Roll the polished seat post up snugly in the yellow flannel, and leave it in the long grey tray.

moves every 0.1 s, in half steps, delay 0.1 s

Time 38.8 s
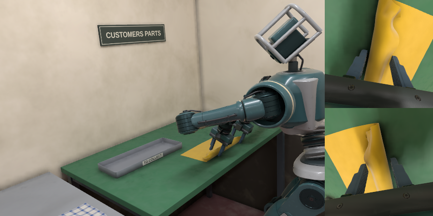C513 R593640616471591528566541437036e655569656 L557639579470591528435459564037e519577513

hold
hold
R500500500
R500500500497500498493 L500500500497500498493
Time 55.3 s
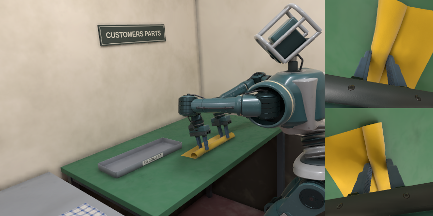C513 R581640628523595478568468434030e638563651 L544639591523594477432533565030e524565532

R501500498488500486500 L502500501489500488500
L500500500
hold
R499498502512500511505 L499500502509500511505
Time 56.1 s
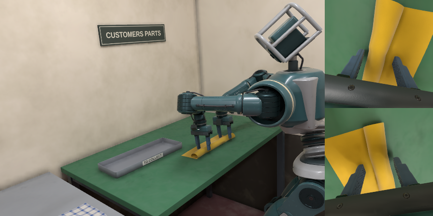C513 R581639628498600504572504431057e646557654 L544639591496600502428496569057e521557525

R498504499541500543500 L500502503542502542500
R496504499527500531473 L500502503529502528469
R496504502515500518500 L498504503517500514500
hold
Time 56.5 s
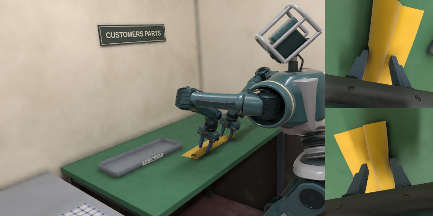C513 R580640628473593526567537436034e648555655 L544639591473593525433463565033e520554523

hold
hold
R499502504485500482500e503510502 L496502502483500486500e498514499
R498504506464500460494 L493502503462498464494
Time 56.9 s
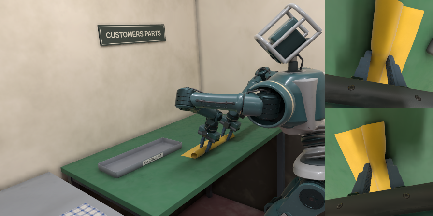C513 R580640628478595522568531434030e649556655 L544639592477595521432469567030e520555523

R497504508451500448500e471518492 L493504503450498450500e503508510
R497502508447500443500e453532484 L493502503446498445500e515540548
R499502504451500448500e443538480 L496500502448498449500
R499502502460500460500 L497500500460500460500
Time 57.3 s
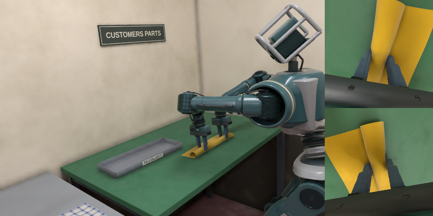C513 R579640629516597485570477432030e640562652 L543639593516597483430523568030e523563531

R500500500474500472513 L500498500475500473513
R501500498488498486500 L500498500488500489500
L500500500497500498500
hold
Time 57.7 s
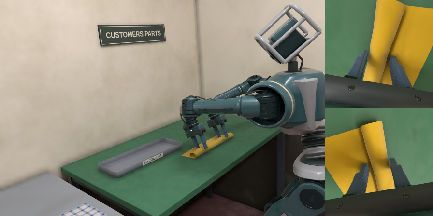C513 R579640629529592473566460437043e634565649 L542639593528592472434540564043e526567536

R500500500510502510505 L500500500509500511504
R500496503531502529500 L497498500529500532500
R500494503545500547509 L498494499545500547510e469446439
R498496499551498553500e549450517 L500496500551500553500
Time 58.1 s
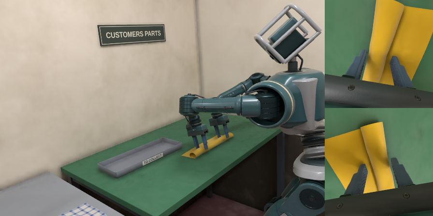C513 R579639630509599493571488431056e642559653 L542638593508599491428512569056e522560528

R498502499551498553495 L499502502551502553495e490450466
R498504499541500546500 L500504503543502543500
R497502500529500532468e510494502 L500504503531500529470
R496504502517500517500 L499504504517500517500e500496500
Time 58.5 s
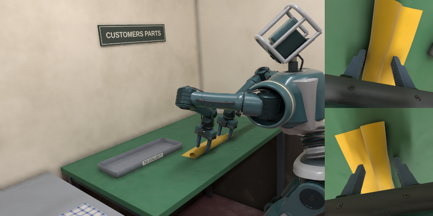C513 R579640629478595521569531434057e648555654 L542639593478595521432470566046e521553524

hold
L499500502
R500500500500500500500 L500502500500500500500
hold
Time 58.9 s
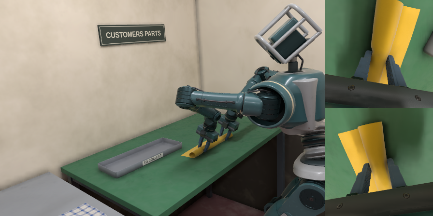C513 R578640630473593527567538436029e647554654 L542639593473593525434463565030e521553524

L500502500500500500494
R499504502486500485500e503514502 L497502500486498485500e497520498
R498504506465500463494e494522501 L494504501464498465500e499528504
R497504508452500449500 L492504504451498451500
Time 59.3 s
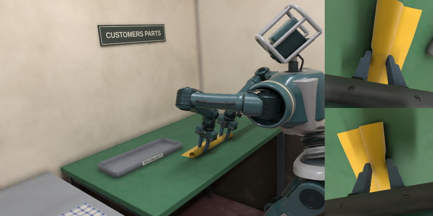C513 R578640630481596519569527433029e647555654 L542639594480596518431474567030e520554523

R498502506448500446500 L493502503448498446500
R498500503451500448500 L496500502451498448500
R499498502460500460500 L499500502461498458500
R499498502472500470500 L499500502472500470500
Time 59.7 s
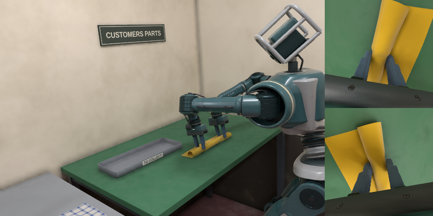C513 R577640631519596482569473433029e639561651 L541639595519596481431527567030e524562532

R500500500486500485500 L500500500485500487500
hold
hold
hold
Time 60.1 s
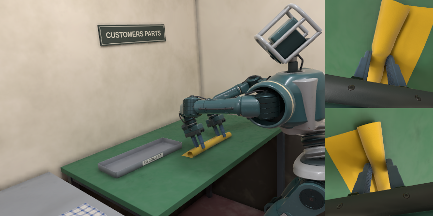C513 R577640631528592473566461436029e633565648 L541639595528592472434539564030e527567538

hold
R498500499500500500514 L500500500500498500513
hold
R500500500 L500500500500500500500
hold
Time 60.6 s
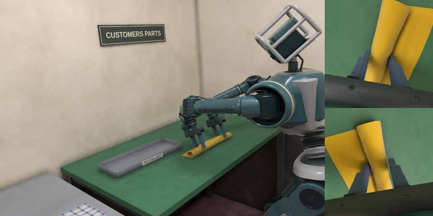C513 R577640631528592473566461436043e633565648 L541639595528592472434539564043e527567538

R499500502505500506504 L499500502505500506505
R499496502523500523500 L497498500522500525500
R500492503538500539510 L497494500537500541509
R502496501549500549500 L500496500547502548500e473446442
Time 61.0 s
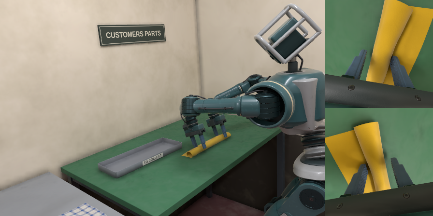C513 R577639631517597484570477432052e640560652 L540639595515597483430523567052e523562531

R500502500552500551500e544452514 L500502500551502553500e484440457
R498502499546498549494 L500504500549502549494
R498504499534498539500 L500504503536502535500
R496506502521500522468 L499504504522500521468e500494497
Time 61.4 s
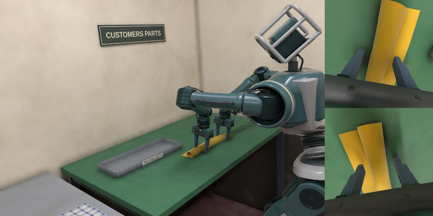C513 R577640631480596520570528434052e647554654 L540639595479596519431472567052e521553524

R496504502510500510500 L498502503510500510500
hold
R500500500
hold
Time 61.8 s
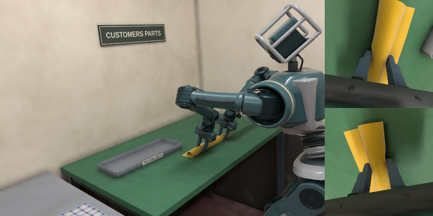C513 R577640632473593526567538436030e647554654 L540639595473593526434463565030e521553524

hold
R499502502493500493494 L499502502493500493494e498510499
R499502504475500473500e496514499 L496504502472498473500e497522500
R498502506456500455500 L494504501455498456500
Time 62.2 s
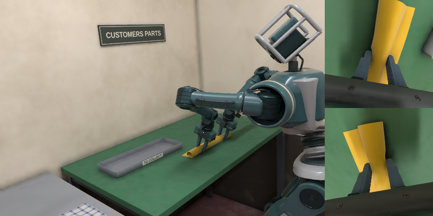C513 R576640632478595522569531434030e647554654 L540639595477595521432469566030e521553524

R497502508449500447500 L495502504449498447500
R497502505451500448500 L496500502449498447500
R499500502456500455500 L497500500456500455500
R500500500465500463514 L499500502466500464514
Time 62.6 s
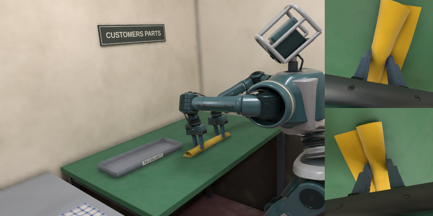C513 R575640633519596482569474433029e636562650 L539639596519596481431527567029e525564535

R500498500479500478500 L500500500481498479500
L502500501493500493500
L500498500
R500500500502500501504 L500500500500500503504
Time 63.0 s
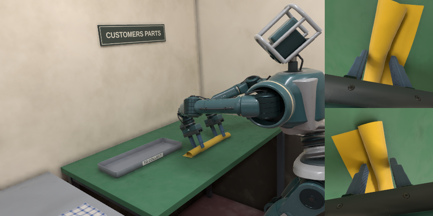C513 R575640633528592473566461436043e631565647 L539639597528592472434540564043e529567540

R499500502515500513500 L497500500511498515500
R499496502531500532500 L497496500529500532500
R500492503542500544510 L498492499542502544510e467444440
R499498502549500549500 L500498500550502550500
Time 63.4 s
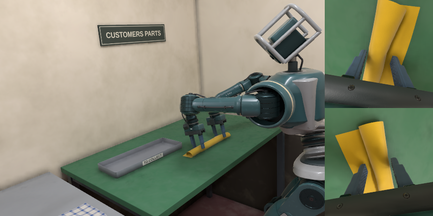C513 R575639633509599493572489431056e640559652 L538638597507599491428511569056e523560531

R500502500551500553495e541454512 L500502500552500551495e484448457
R500502497541498546500 L502502501543500543500
R497504498527500531467 L502504504531502529468
R496506502516500516500 L499508504516502516500
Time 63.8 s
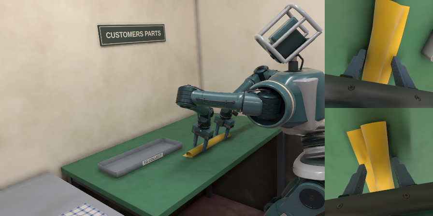C513 R575640633478595521569531434047e646553654 L539639597477595521432469566047e521552525

R496504502507500507500 L496504502505500506500
R499500502
L500500500
R499502504487500484500e497510500 L497502500485498487500e498512499
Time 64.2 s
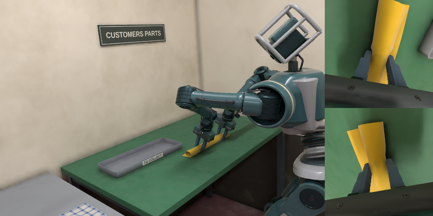C513 R575640633473593526567538436030e646554654 L538639597473593525433463565030e521553525

R498502506466500461494e485520497 L494502501464498465493
R498502506454500451500 L493502503453498452504e509532529
R498502506451500448500 L493502503450498450500
R499500504452500449500 L496500502452500449500
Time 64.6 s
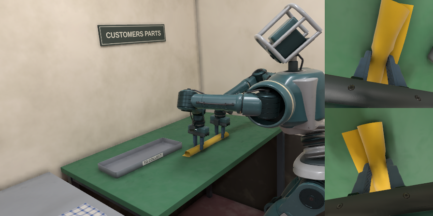C513 R574640634500600501572500431030e643557653 L537639598499600499428500569030e522557528

R499500502461500458500 L497500500461500458500
R499498502470500469513 L500498500470498469513
R500498500483500483500 L500498500483500483500
L502500501
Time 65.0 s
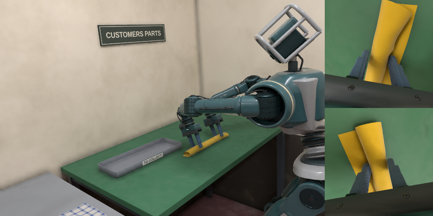C513 R573640635528592473566461436043e629566646 L537639598528592472434539564043e530568542

hold
R500500500505500503505 L500500500502500504504
R499498502517500517500 L497498500516500519500
R499494502531500532500 L497496500532500535500e462452446
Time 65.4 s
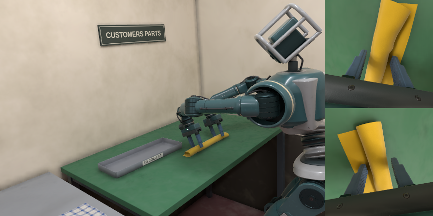C513 R573640635523595478568468434048e632564648 L537639599522595477432532566047e528566539

R500494503542500542509 L498494499541500543510
R499500502549500549500 L498500499547500548500
R500504500551500553495e542454513 L499504502552502551495e486446461
R500502497539498545500 L503502502543502543500
